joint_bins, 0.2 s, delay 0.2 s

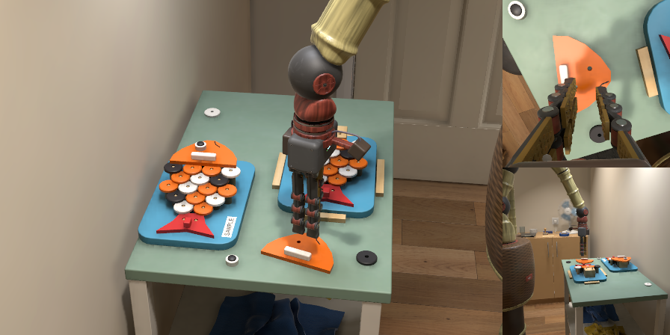R joints -52 18 41 91 -2 30 43, 366 418 849, 1 -1 -100, 20 -98 1, 24. Torso joints 244. Base. Camera -244 1333 1669, 52 -65 -55, -79 -62 -2

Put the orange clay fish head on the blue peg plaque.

128 130 128 127 130 128 128 47 128 128 128 128
